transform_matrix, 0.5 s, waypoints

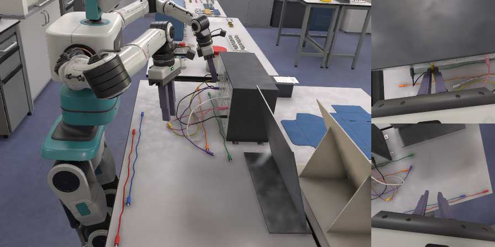R 332 -240 1071, 12 -6 -99, -42 -91 0, 30. L 540 273 997, 33 0 -94, 0 -100 0, 11. Base. Camera 323 -1235 1593, 6 87 -48, 100 -3 5
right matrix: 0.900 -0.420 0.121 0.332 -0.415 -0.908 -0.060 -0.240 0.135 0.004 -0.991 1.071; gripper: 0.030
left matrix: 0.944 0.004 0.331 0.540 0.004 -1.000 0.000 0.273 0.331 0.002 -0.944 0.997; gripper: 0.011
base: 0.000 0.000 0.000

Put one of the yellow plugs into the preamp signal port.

right matrix: 0.899 -0.420 0.122 0.331 -0.415 -0.908 -0.060 -0.239 0.136 0.003 -0.991 1.072
left matrix: 0.947 0.004 0.322 0.536 0.004 -1.000 0.000 0.274 0.322 0.001 -0.947 0.998; gripper: 0.021
